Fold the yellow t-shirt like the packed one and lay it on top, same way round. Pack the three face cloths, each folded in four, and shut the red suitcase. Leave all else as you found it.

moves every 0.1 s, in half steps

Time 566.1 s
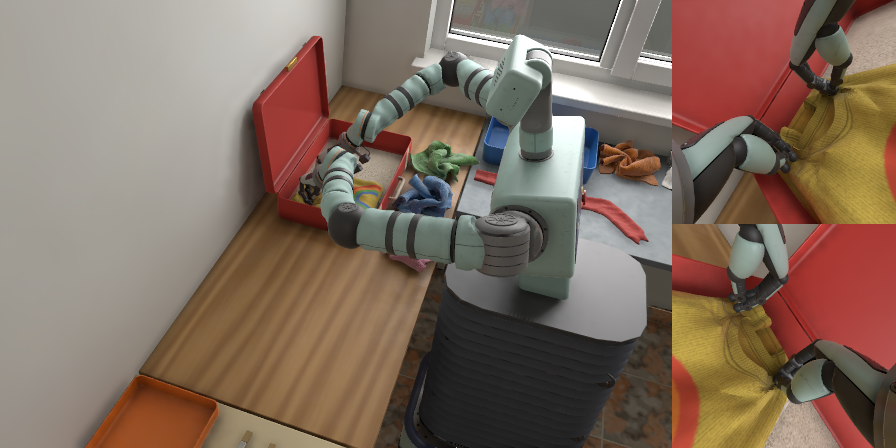C541 R505778613500600500400500506000t512544600i517545604m504547604e589707647 L494776585500600500577500436000t512452599i518459603m504465599e517717497

Lt500522504i501488502m499486504
Lt500524504i501484503m498478506
Lt499526505i502484504
Lt499526506i502483505
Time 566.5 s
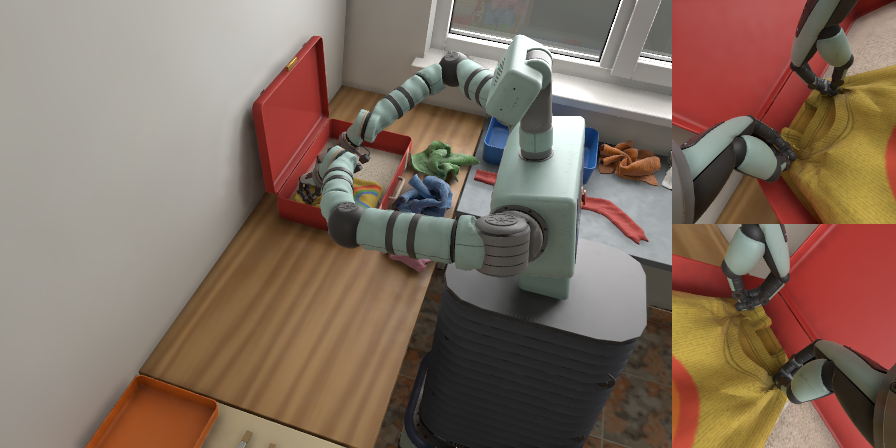C541 R505778613500600500400500506000t512544600i517545604m504547604e589707647 L494775585500600500577500436000t512454596i518458602m504463596e516717497

L501496498t498526506m498481508
Lt498524505i502486504m498480509
Lt499510502i500496501m500493503
Li499499500
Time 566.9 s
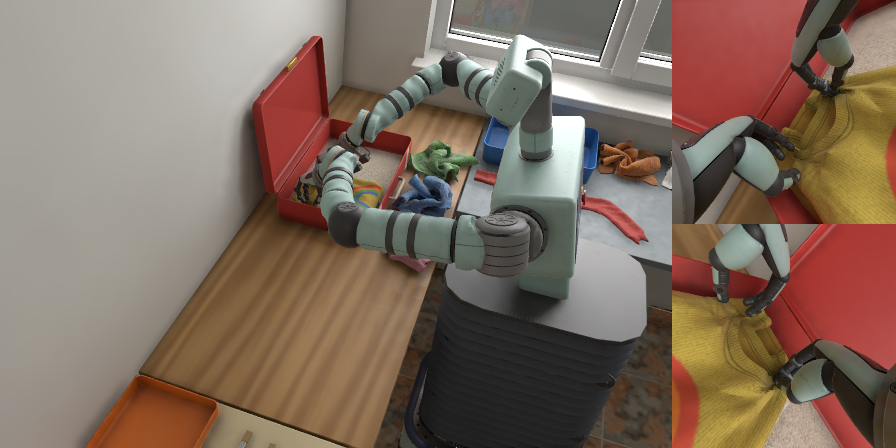C541 R505778613500600500400500506000t512544600i517545604m504547604e589707647 L494775585500600500577500436024t511480603i520442607m502443606e516717497

Lt501501501i499500499
Lt501500501i499500499m501499500
Lt501502501i499498499m501497500
hold
Lt501501501i499499499
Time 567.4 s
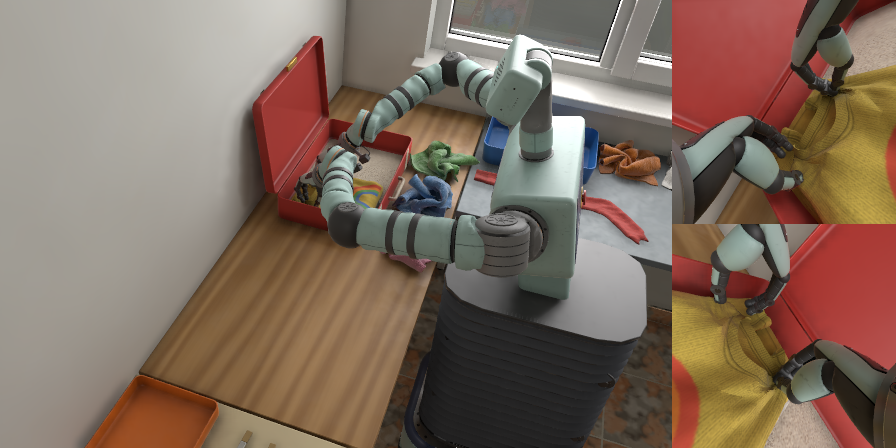C541 R505778613500600500400500506000t512544600i517545604m504547604e589707647 L494775585500600500577500436028t512481604i518441606m503440606e516717497

L499496498t501501500i499498499m500498499
Lt501502500i499497499m500498499
Lm500498500
L500496500t500504500i500496500m500496500
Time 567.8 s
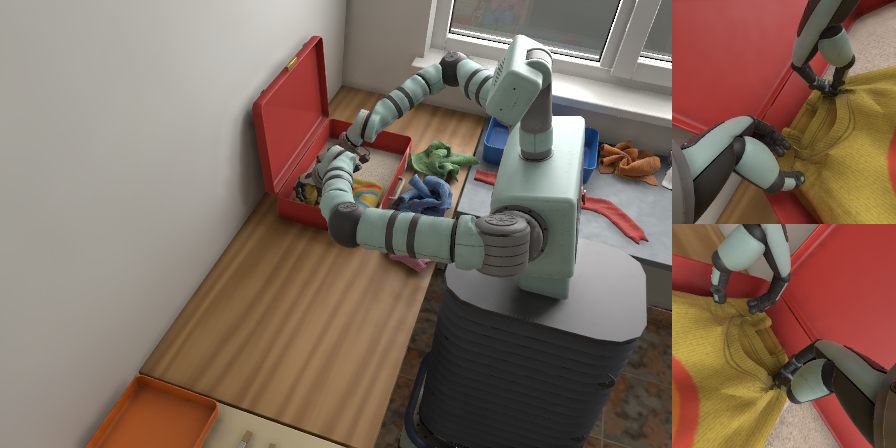C541 R505778613500600500400500506000t512544600i517545604m504547604e589707647 L494775586500600500577500436032t512483604i517438605m503438605e517717497

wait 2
L501498498t500503500i500498500m500498500
Li500497500m500498500
Li500498500
hold
